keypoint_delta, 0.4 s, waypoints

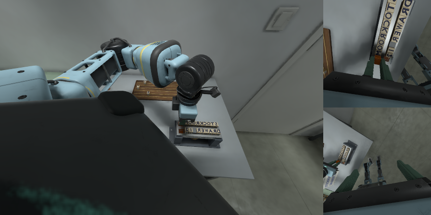R 315 86 -15, 0 100 0, 65 0 -76, 110. L 79 359 227, 0 100 0, -6 0 -100, 17. Base. Head 50 51. Camera 480, 0 78 63, 100 0 0

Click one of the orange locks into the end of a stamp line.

L501505500501499517499499484 B500500500 E499500
